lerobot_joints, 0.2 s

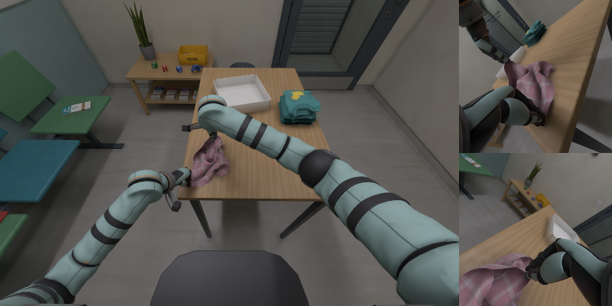R joints 66 9 -50 75 57 -104 96, 546 65 927, -7 4 -100, 100 2 -7, 0, tips 12 33 105, 18 38 104, 3 39 105. L joints 8 30 -25 125 44 -84 39, 397 151 838, 6 -3 -100, -90 43 -7, 0, tips 11 -40 104, 18 -37 104, 3 -37 105. Torso joints 280. Base. Head 0 48. Camera 117 1 1399, 60 0 -80, 0 -100 0
{"right_j1.pos": 66.0, "right_j2.pos": 9.0, "right_j3.pos": -50.5, "right_j4.pos": 75.4, "right_j5.pos": 57.2, "right_j6.pos": -103.6, "right_j7.pos": 95.6, "right_grip.pos": 0, "right_thumb_x.pos": 12.0, "right_thumb_y.pos": 33.0, "right_thumb_z.pos": 104.9, "right_index_x.pos": 17.7, "right_index_y.pos": 38.2, "right_index_z.pos": 104.2, "right_middle_x.pos": 3.0, "right_middle_y.pos": 38.9, "right_middle_z.pos": 105.5, "left_j1.pos": 8.1, "left_j2.pos": 30.1, "left_j3.pos": -24.9, "left_j4.pos": 124.6, "left_j5.pos": 44.0, "left_j6.pos": -84.1, "left_j7.pos": 39.3, "left_grip.pos": 0, "left_thumb_x.pos": 11.1, "left_thumb_y.pos": -39.9, "left_thumb_z.pos": 104.2, "left_index_x.pos": 17.9, "left_index_y.pos": -37.3, "left_index_z.pos": 103.8, "left_middle_x.pos": 3.1, "left_middle_y.pos": -37.1, "left_middle_z.pos": 104.8, "t1.pos": 279.6, "forward.pos": 0.0, "left.pos": 0.0, "turn_left.pos": 0.0, "pan.pos": 0.1, "tilt.pos": 47.9}

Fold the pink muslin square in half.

{"right_j1.pos": 66.0, "right_j2.pos": 9.0, "right_j3.pos": -50.5, "right_j4.pos": 75.5, "right_j5.pos": 57.2, "right_j6.pos": -103.7, "right_j7.pos": 95.7, "right_grip.pos": 0, "right_thumb_x.pos": 18.1, "right_thumb_y.pos": 69.5, "right_thumb_z.pos": 83.8, "right_index_x.pos": 14.5, "right_index_y.pos": 16.9, "right_index_z.pos": 91.0, "right_middle_x.pos": 5.0, "right_middle_y.pos": 26.6, "right_middle_z.pos": 97.7, "left_j1.pos": 8.8, "left_j2.pos": 30.4, "left_j3.pos": -24.1, "left_j4.pos": 126.1, "left_j5.pos": 45.9, "left_j6.pos": -86.7, "left_j7.pos": 40.6, "left_grip.pos": 0, "left_thumb_x.pos": 17.9, "left_thumb_y.pos": -73.5, "left_thumb_z.pos": 83.7, "left_index_x.pos": 14.1, "left_index_y.pos": -17.6, "left_index_z.pos": 91.6, "left_middle_x.pos": 4.8, "left_middle_y.pos": -26.9, "left_middle_z.pos": 98.3, "t1.pos": 279.7, "forward.pos": 0.0, "left.pos": 0.0, "turn_left.pos": 0.0, "pan.pos": 0.1, "tilt.pos": 47.9}
